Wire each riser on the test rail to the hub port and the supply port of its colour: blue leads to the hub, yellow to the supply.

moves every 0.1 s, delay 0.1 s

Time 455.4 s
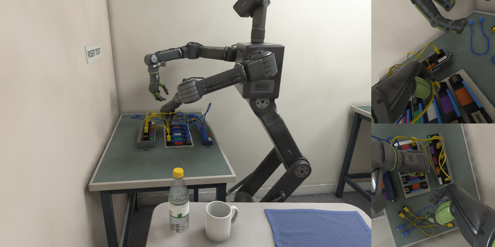C520 R467592612555574539453565441028t515525624i524568626m506568625r490540566l479539560e512531653 L473622579498600510600501510004t515467625i515440626m507455563r490458556l478459551e504560502

L501503500
L501504499
L501505499
hold
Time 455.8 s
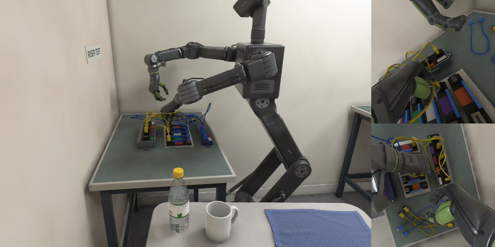C520 R468592612555574539453565441028t515525624i524568626m506568625r490540566l479539560e512531653 L473624580497599510600502510004t515467625i515440626m507455563r490458556l478459551e504560502

hold
L501503498
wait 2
Lt502479493i503520493m500500501
L501504498t503471488i505528487
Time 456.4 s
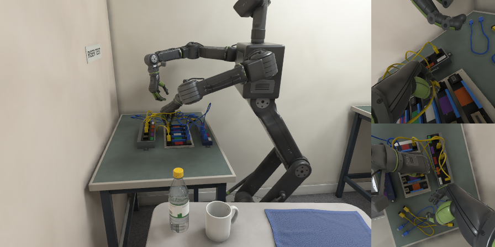C520 R468592612555574539453565441028t515525624i524568626m506568625r490540566l479539560e512531653 L473624580497599510600502510004t515467625i516440626m507455563r490458556l478459551e504561502

R501499499 L501505498t504470488i506529487
L502507498m500500499
L502509498
L502509498
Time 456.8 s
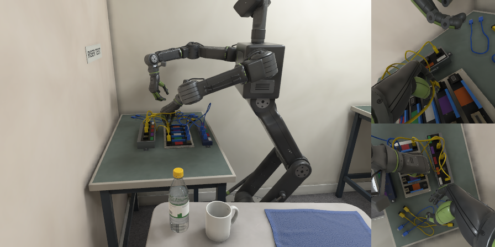C520 R468592612555574539453565441028t515525624i524568626m506568625r490540566l479539560e512531653 L473625580497599510600502509003t515466625i516441626m507455563r490458556l478459551e505561502

L502508497
hold
hold
L502509497
L503510496
